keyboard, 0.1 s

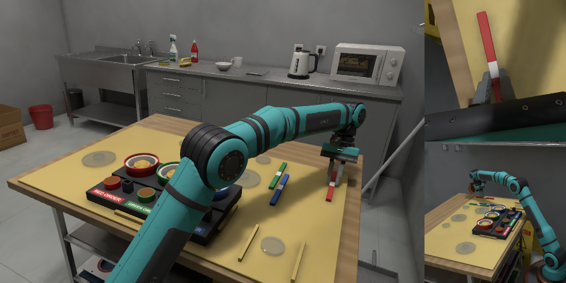R 414 499 816, -16 94 -30, -89 0 46, 15. Camera 527, 1 41 91, 100 -2 0

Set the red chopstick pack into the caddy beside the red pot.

> r12 x2
